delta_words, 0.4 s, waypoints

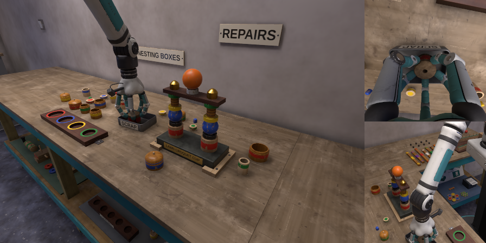R -198 339 743, 0 100 0, -12 0 99, 44, tips 0 -32 146, 30 -10 146, 17 24 146, -17 23 146, -29 -9 146. Base. Camera 387, 0 45 89, 100 1 0

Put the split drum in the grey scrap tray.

R down 1 cw 1 open 6t500496500i504499500m502503500r498504500l496499500 B500500500
